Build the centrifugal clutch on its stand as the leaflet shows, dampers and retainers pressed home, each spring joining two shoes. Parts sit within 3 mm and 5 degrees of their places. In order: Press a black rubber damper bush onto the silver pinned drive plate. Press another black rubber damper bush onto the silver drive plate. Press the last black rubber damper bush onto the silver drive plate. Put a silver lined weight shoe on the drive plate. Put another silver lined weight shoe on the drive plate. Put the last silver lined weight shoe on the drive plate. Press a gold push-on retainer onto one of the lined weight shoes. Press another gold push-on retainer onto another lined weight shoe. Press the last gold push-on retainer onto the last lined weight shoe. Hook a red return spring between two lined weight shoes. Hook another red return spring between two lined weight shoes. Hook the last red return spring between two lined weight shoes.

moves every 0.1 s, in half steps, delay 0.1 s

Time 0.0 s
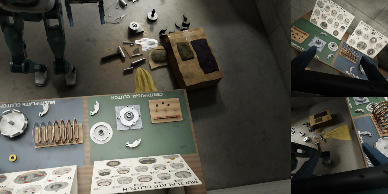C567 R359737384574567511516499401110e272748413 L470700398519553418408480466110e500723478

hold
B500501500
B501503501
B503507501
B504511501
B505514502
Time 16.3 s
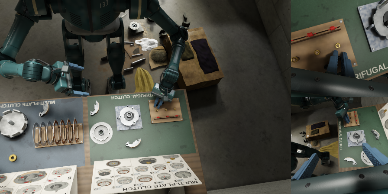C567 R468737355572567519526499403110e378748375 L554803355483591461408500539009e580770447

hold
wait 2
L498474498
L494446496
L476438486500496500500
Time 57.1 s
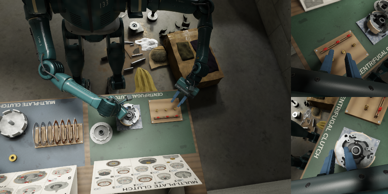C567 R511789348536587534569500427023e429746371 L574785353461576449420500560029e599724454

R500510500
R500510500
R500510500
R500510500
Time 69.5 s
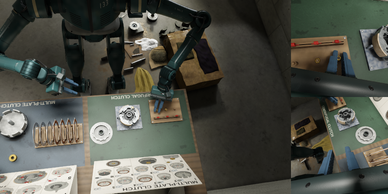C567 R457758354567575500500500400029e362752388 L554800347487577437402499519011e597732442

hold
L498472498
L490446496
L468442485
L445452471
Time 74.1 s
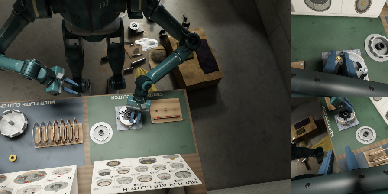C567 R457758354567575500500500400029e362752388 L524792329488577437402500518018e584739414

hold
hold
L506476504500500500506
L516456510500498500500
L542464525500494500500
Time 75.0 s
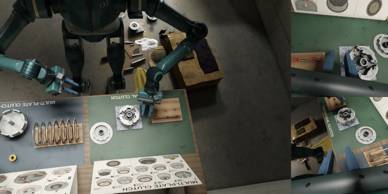C567 R457758354567575500500500400029e362752388 L539786338493577436401500511024e592734427

L581502547500488500500
L579506545500488500500
L577510541500490500500
L563522531500492500500
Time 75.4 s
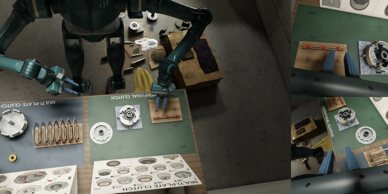C567 R457758354567575500500500400029e362752388 L557786348499576435400500502024e598729443

L546532517500492500500
L526540504
L512540494
L504524494
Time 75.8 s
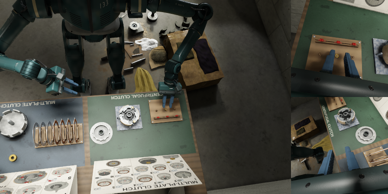C567 R457758354567575500500500400029e362752388 L566794351501576436400499498024e599728450

L500508498
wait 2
L500500500
hold
L500504496
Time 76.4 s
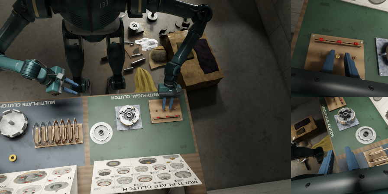C567 R457758354567575500500500400029e362752388 L566796350501576435400500498024e598729449

L502512490
L502518490
L502520494
L500514500
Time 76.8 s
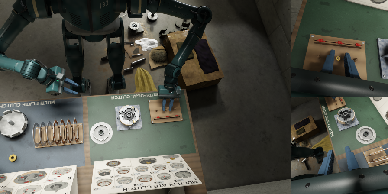C567 R457758354567575500500500400029e362752388 L566799349501576435400500498024e598730447

hold
hold
L500500500500500500476
hold
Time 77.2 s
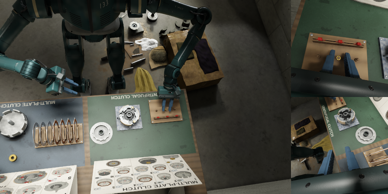C567 R457758354567575500500500400029e362752388 L566800349501576436400500498024e598731447

hold
hold
hold
hold
L496472498
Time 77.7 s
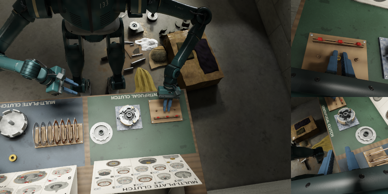C567 R457758354567575500500500400029e362752388 L566800349501576436400500498011e598731447

L488444496500502500500
L460442495502508500500
L430458489500514500500e495496470
L408474484500518500500e491504452
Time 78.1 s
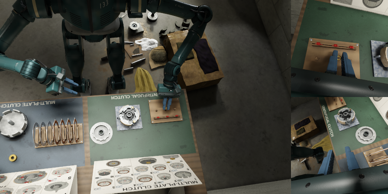C567 R457758355567575500500500400029e362752388 L562791348499577436400500500011e598729447

L400488484500520500500e487514444
L396494484500522500500e483520440
L398494484500522500500e477516434
L400492482500520500500
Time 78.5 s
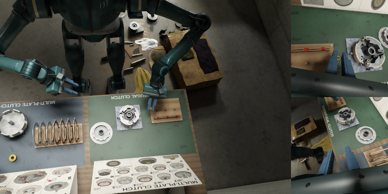C567 R457758354567575500500500400029e362752388 L541787345490577437401500515011e595731435

L398494484500520500500
L402498484500520500500
L410500486500520500500
L430510489500516502500
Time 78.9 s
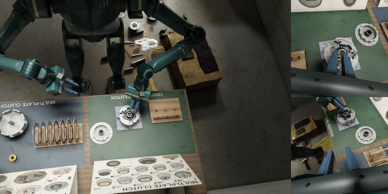C567 R457758354567575500500500400029e362752388 L518786341481577439405500530011e588735420

L454520493500510502500
L478516498
hold
hold
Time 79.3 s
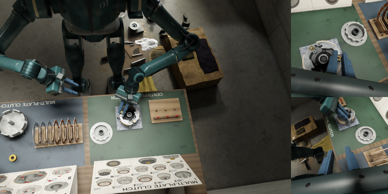C567 R457758354567575500500500400029e362752388 L507789339475577441408499538011e583739413

hold
L498506488
L494510480e488500484
L494512484e490500486
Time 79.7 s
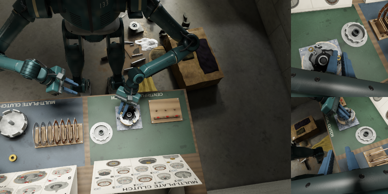C567 R457758355567575500500500400029e362752388 L507790337475577441408499538011e583739413

L498510492
L498510498
L500510500
hold
